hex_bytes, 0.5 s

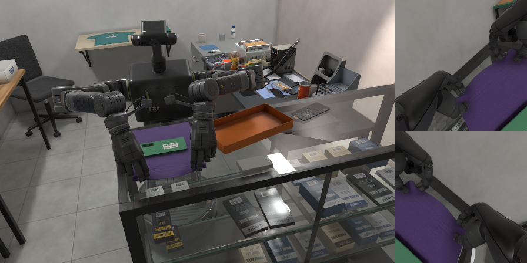R -193 571 674, 10 99 3, 42 -1 -91, 21, tips 15 28 124, 24 64 126, 6 65 125, -10 40 66, -22 39 60. L -31 571 712, -10 99 -2, -3 2 100, 21, tips 15 -28 124, 24 -63 125, 6 -64 125, -10 -40 66, -22 -39 60. Base. Camera 586, -3 54 84, 100 5 0

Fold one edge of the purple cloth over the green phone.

80F7A97F5800800800F087FC84F80380278D7FB8007A6804800800800800800800815854801800800800EA57FE7BE80B80186980280085980B800800800800800800800800800
